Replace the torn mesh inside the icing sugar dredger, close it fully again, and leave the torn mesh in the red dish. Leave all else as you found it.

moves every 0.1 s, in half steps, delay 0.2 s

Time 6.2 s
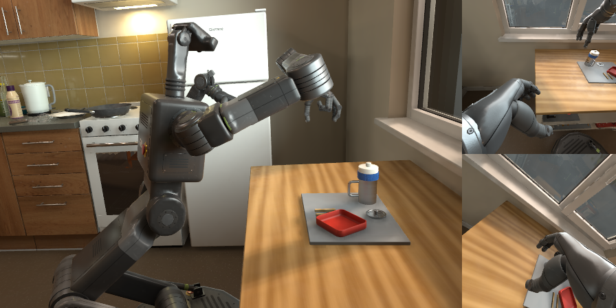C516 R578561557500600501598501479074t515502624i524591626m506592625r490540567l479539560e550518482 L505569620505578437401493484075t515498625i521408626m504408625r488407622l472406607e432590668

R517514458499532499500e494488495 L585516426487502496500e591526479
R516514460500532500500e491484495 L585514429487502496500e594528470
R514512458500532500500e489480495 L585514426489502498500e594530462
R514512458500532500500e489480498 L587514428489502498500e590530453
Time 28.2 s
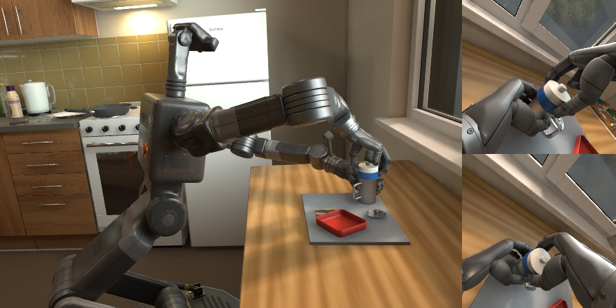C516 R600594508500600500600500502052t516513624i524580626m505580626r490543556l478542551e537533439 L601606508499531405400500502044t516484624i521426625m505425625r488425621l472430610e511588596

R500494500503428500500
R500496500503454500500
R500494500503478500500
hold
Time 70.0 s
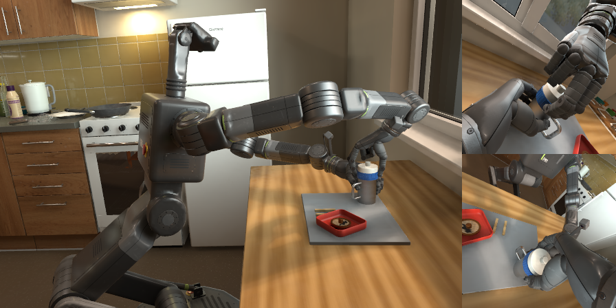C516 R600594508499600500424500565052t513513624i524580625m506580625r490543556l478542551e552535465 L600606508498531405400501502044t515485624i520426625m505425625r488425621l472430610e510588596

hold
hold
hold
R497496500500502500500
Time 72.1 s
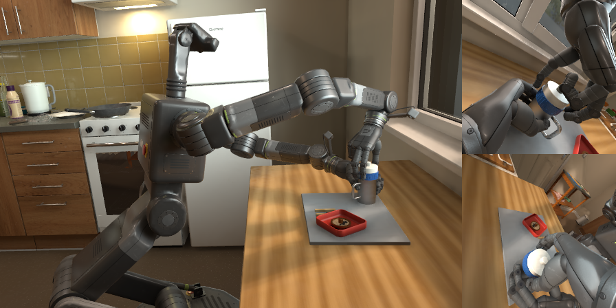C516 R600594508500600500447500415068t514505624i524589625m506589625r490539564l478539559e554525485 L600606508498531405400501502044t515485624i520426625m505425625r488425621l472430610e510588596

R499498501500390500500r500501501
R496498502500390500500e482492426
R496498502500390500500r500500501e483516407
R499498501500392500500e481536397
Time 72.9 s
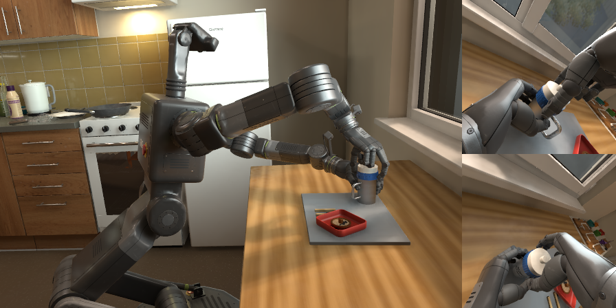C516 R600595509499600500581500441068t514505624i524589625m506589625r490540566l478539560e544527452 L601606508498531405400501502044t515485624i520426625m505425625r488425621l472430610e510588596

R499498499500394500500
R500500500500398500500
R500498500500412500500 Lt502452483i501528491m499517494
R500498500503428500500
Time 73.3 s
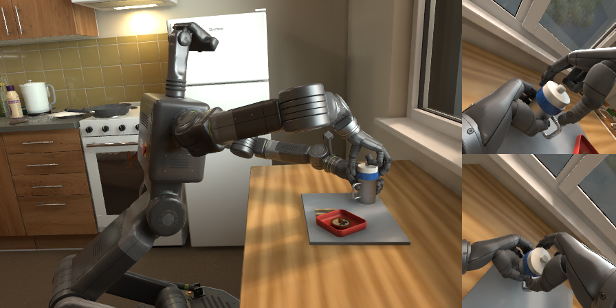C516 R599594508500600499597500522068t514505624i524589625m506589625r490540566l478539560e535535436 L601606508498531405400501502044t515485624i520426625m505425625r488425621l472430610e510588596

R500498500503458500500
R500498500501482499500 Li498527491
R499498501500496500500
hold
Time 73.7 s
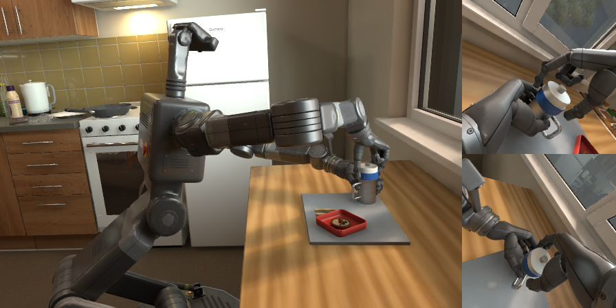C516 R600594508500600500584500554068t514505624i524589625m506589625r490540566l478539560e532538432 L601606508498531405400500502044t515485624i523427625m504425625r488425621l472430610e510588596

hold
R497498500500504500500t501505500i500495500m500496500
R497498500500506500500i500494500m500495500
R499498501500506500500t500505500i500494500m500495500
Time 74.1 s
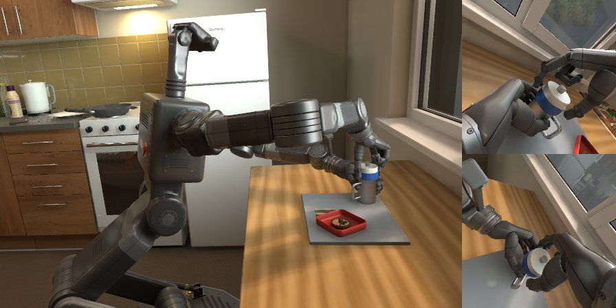C516 R600594508500600501584500554068t514505624i524588625m506588625r490540566l478539560e532538432 L601606508498531405400500502044t515485624i522427625m504425625r488425621l472430610e510588596

R499498501499506501500t500505500i500495500m500495500
R497498503499508501500i500495500m500495500
R497498500499512499500t500499500i499500500m500495500
R497498500499530499500t501506500i499497500m500497499r500500499
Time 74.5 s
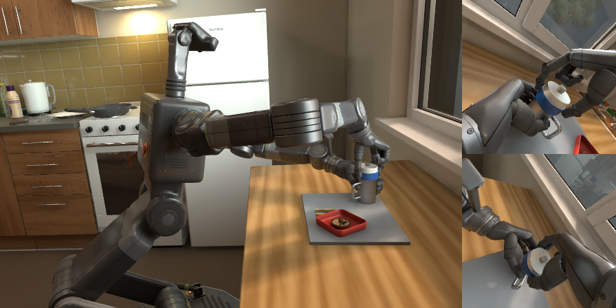C516 R600594508499600500586500550056t515511624i524582625m506582626r490540566l478539560e533537433 L601606508498531405400500502044t515485624i522427625m504425625r488425621l472430610e510588596

R497498500500552500500t502519498i499491499m500492498r500500497l501500498
R497498500500580500500t503531494i499485498m500487496
R499498501500600500500t503532493i498484498m500485496r500500497l501500497
R499498501500610500500t503532493i498482498m500483496r500500497
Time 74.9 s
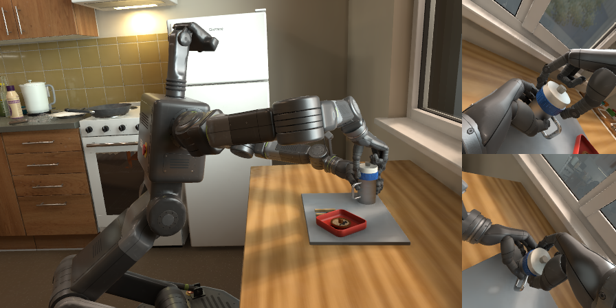C516 R600594508500600500597500525053t515513624i524581625m506581625r490540564l479539558e535535436 L601606508498531405400500502044t515485624i522427625m504425625r488425621l472430610e510588596

R499498501500612500500i498482497r500500497l501500497
R499498501499612499500r500500497
R499498501499612499500t504533492r500500497l500500498e544480596
R499498501500610500500r500501497l500500498
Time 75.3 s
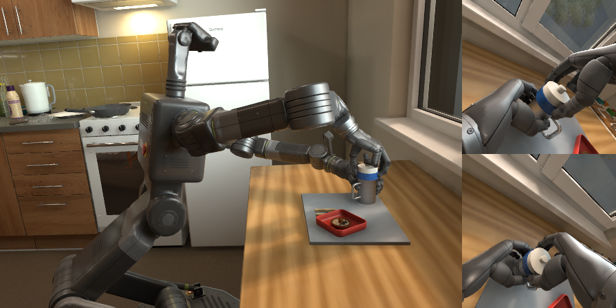C516 R600595508500600500586501449052t514513625i525580625m506580625r490540561l479539555e546531453 L601606508498531405400500502044t515485624i522427625m504425625r488425621l472430610e510588596

R499498501500612500500
R497498500500612500500l500501498e527502583
R497498500500612500500e521500580 Lt503452482
R500496500500614500500m499485496r499501499e515504572
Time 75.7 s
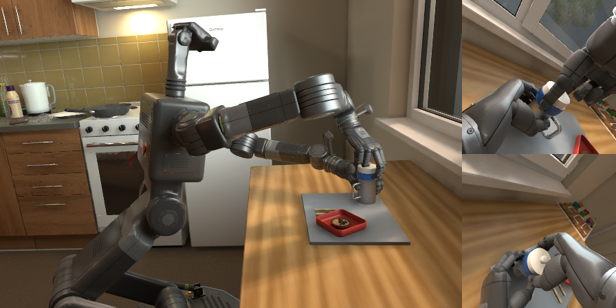C516 R600595508500600500525500403052t514513624i525579625m506580625r491540558l479539553e552530470 L601606508498530405400500502044t515485624i522427625m504425625r488425621l472430610e510588596

R500496500500614500500
R500498500500612500500t505533492r500501499l500501499e510520551
R497498500501610501500e504508545
R497496500501598499500
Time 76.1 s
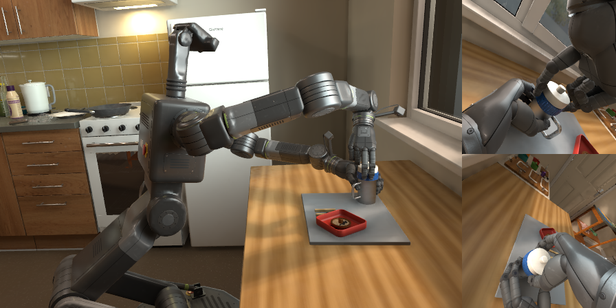C516 R600595508500600499447499415052t514513624i525579625m506580625r490541557l479540552e555532483 L601606508498530405400500502044t516485624i522427625m504425625r488425621l472430610e511588596

R500496500501584499500r499502499l500501500e503512514
R499496499501566499500
R500496500501550499500
R499496499501542499500
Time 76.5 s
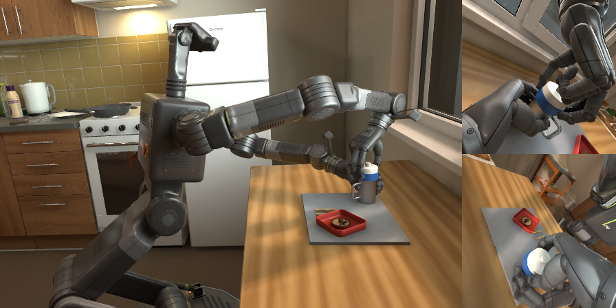C516 R600595509500600499405500469052t514513624i524580625m506580625r490543556l478542551e556534486 L601606508498531405400500502044t516485624i522427625m504425625r488425621l472430610e510588596

R499496499500540500500
R497496500500538500500
R497496500501538499500
R497496500501538499500
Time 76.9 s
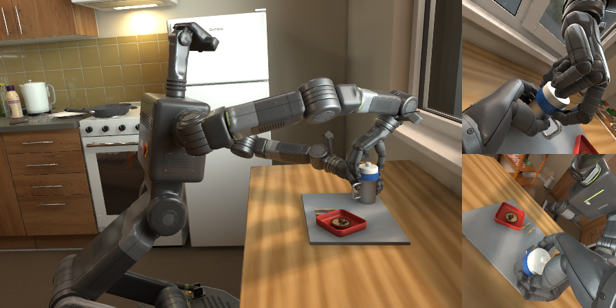C516 R600595509499600499400499498052t514513624i524580625m505580625r490543556l478542551e556535483 L601606508498531405400500502044t516485624i522427625m504425625r488425621l472430610e511588596

R499496499501540499500
R499496499501540499500
R497496500501540499500
R497496500501540499500t507533492
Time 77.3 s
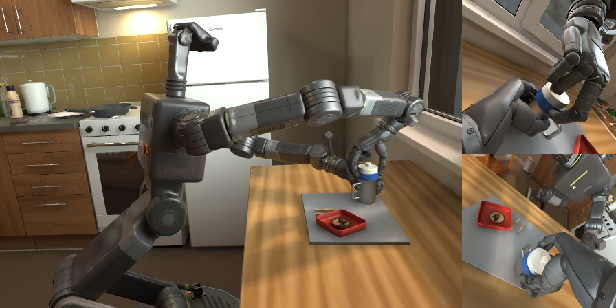C516 R600595508500600500403500525052t513513624i525580625m506580625r490543556l478542551e555535478 L601606508498531405400500502044t515485624i522427625m504425625r488425621l472430610e510588596

R499496501501540499500
R499496501500540500500
R497496500500538500500
R497498500500492500500t511533492i497483497m500483496 L496496502500500500500
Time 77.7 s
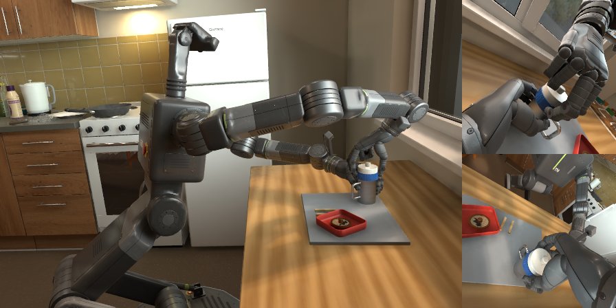C516 R600595509499600500414500551052t511513624i525580625m506580625r490543556l478542551e554535471 L600606508498531405400500503043t515485624i523427625m504425625r488425621l472430610e510588596

Lt505452483
R499498504 L499498504i498527491l500503499
hold
hold
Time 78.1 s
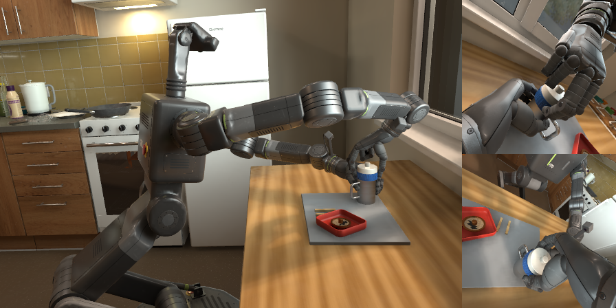C516 R600595509499600500412499547052t515513624i525580625m506580625r490543556l478542551e554535472 L600606508497531405400500504043t514485624i522427625m504425625r488425621l472430610e510588596

L497496503t504464491i498519495m501512497r500505499l501500500
Lt501489499i500506499m500504499r500501500l500500501
L499494504t500501500i501500500m500499500r500499500l500499500e504490504
L497492503t500501500i501499500r500499500l500499500e506488505
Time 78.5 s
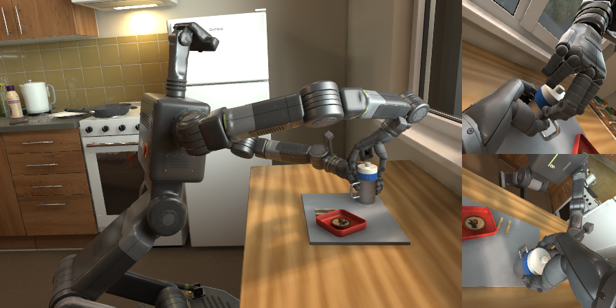C516 R600595509499600500412499547052t515513624i525580625m506580625r490543556l478542551e554535472 L600606508497531405400500503044t514485625i521427625m504425625r488425621l473431609e510588596

Lt500501500i500498500m500498500r500498500l500498500e504488504
Lt501501500i500498500m500498500r500497500l500497500
Rt502533492m500485496 L497494500t501505499i500494500m500494500r500494500l500491500
L497494503t501509499i499488500m500489500r500489500l500483500
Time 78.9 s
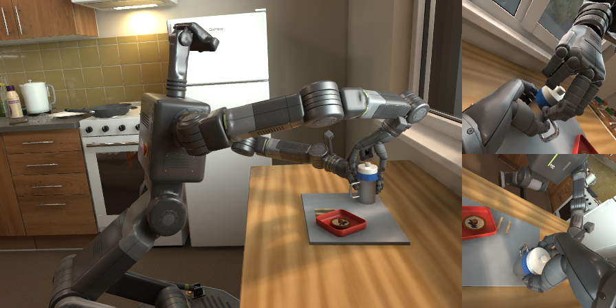C516 R600595509499600500412500548052t519513624i524580625m506579625r490543556l478542551e554535472 L600606508497531405400500503050t514488625i522424625m504423625r488423621l472429609e511586597

L498492517t501507500i499488500m500489500r500489500l500484500e502494516
R497498500500502500500t500533492m500486496 L497490535t500503500i499494500m500494500r500494500e504488534
R496498502500508500500 L498484558m500499500r500499500l500497499e500484552
R496498502500516500500 L497476574t500499500e498480564
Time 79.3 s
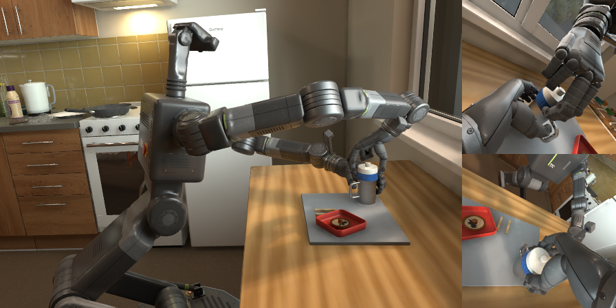C516 R600595509499600500412500548052t519513624i524580625m506579625r490543556l478542551e554535472 L601605512498531405400500502070t515496624i521412626m504411625r488411621l472410609e512585601

R496498499500522500500t500533492e495508473 L499462586e498472572
R497496500501526499500 L499450586t500499500e494474568
R497498500501528499500 L498448578
R496498502500528500500 L498452567
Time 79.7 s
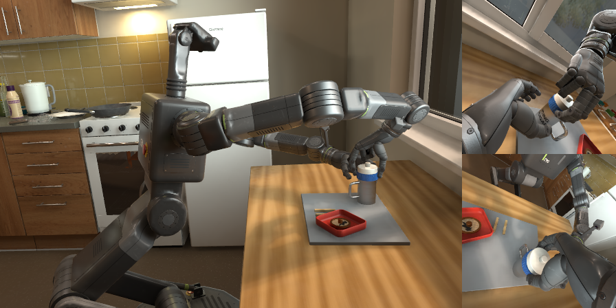C516 R600595509500600500420500560052t517513624i524580625m506579625r490543556l478542551e553535467 L601598528498531405400500502069t515495624i521412626m504411625r488411622l473411609e511579616

R496498502500526500500 L497464550
R497498500500522500500 L498472534
R497498500500512500500t501533492 L496486516
hold
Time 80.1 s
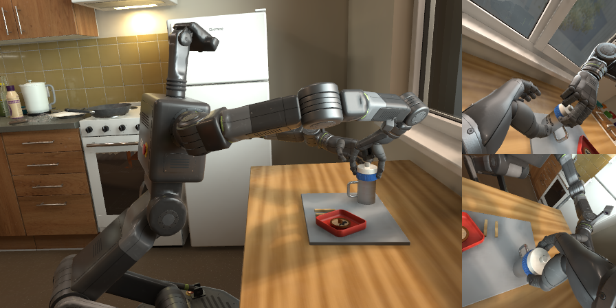C516 R600595509500600500431500573052t517513624i524580625m506579625r490543556l478542551e551535461 L601591538498531405400500502068t515495624i521412626m504411625r488411622l473411609e510576624

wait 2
R499496501t500517498i499491499m500492499
R499494501t501500500i500499500m500499500
Rt500499500i500501500m500501500
R496494502t500499500i500502500m500502500
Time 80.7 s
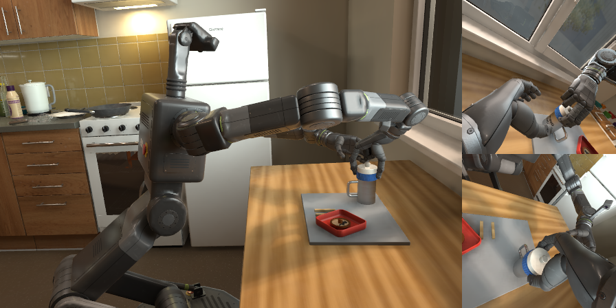C516 R600595509499600500434500575054t516512624i524581625m506580626r490543556l478542551e551535461 L601590540498531405400500503068t515495624i521412626m504411625r488411622l473411609e509576625

R496492502t500499500i500502500m500502500
R497490500t500498500i500503500m500503500
R497478500t500492500i500508500m500508500r500498504l501498502
R496464502t499491500i499509500m500509500l500499503
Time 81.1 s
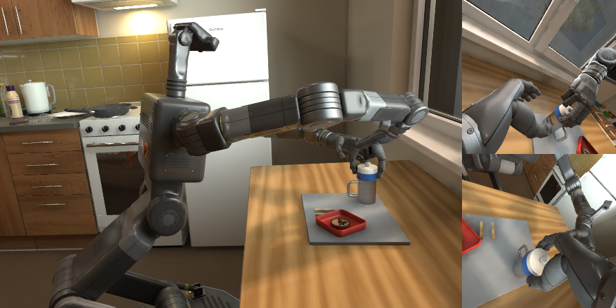C516 R600594509499600500434500575059t516509624i524583625m506583626r490543556l478542551e550534461 L601590539498531405400500503068t515495624i521412626m504411625r488411622l473411609e509576625

R493444502t499494500i499505500r500498507l501498505
R489430500t499499500l500499504
R476428497r500500504l500500502
R459434494501500499500t500501500r500500502l500500502
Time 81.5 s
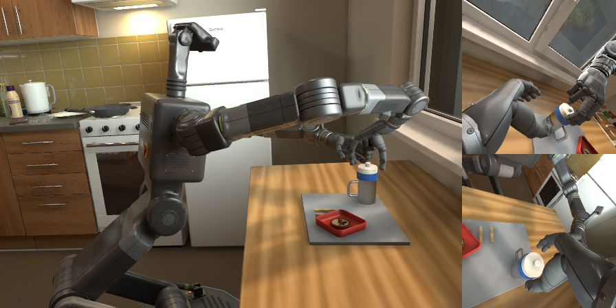C516 R598582509500600500434500575075t515502624i524591625m506591625r490540563l478540556e549530460 L601590540498531405400500503068t515495624i521412626m504411625r488411622l473411609e509576625

R436444492r500500502
R423452491
R422458490r500500501l501500501
R432464491l501500501e463488455
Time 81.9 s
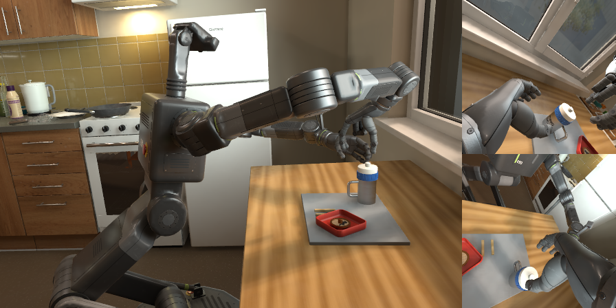C516 R586571507501600500434500575074t515502624i524591625m506592625r490541565l478540558e542525450 L601590539498531405400500503068t515495624i521412626m504411625r488411622l473411609e509576625

R447474495
R465482497l500500501
R479490499500500500500 L499498501
hold
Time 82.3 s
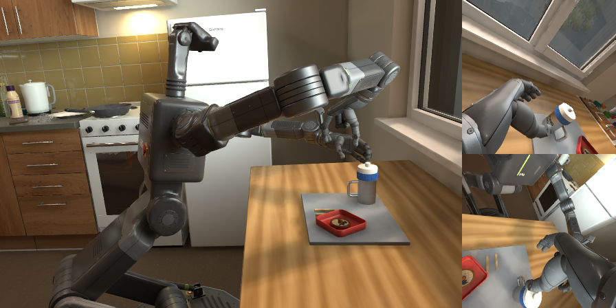C516 R576567505501600500434500575074t515502624i524591625m506592625r490541566l478540559e536523442 L601590540498531405400500503068t515495624i521412626m504411625r488411622l473411609e509576625

hold
hold
hold
hold
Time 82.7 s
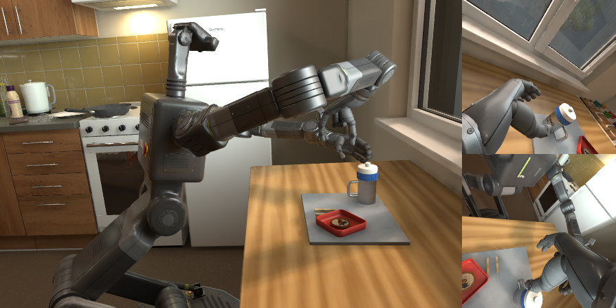C516 R576566505501600501434500575074t515502624i524591625m506592625r490541566l478540559e535524441 L601590539498531405400500503068t515495624i521412626m504411625r488411622l473411609e509576624

hold
hold
hold
hold
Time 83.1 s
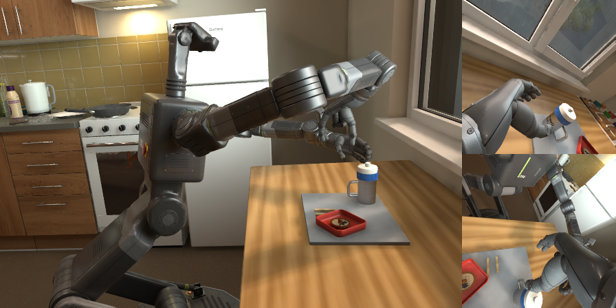C516 R576566505501600501434500575074t515502624i524591625m506592625r490541566l478540559e535524441 L601590539498531405400500503068t515495624i521412626m504411625r488411622l473411609e509576624

hold
hold
hold
hold
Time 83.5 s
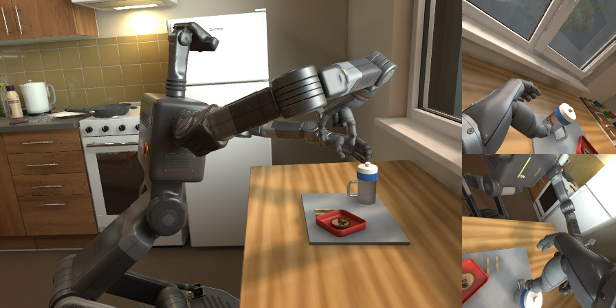C516 R576566505501600501434500575074t515502624i524591625m506592625r490541566l478540559e535524441 L601590539498531405400500503068t515495624i521412626m504411625r488411622l473411609e509576624

done
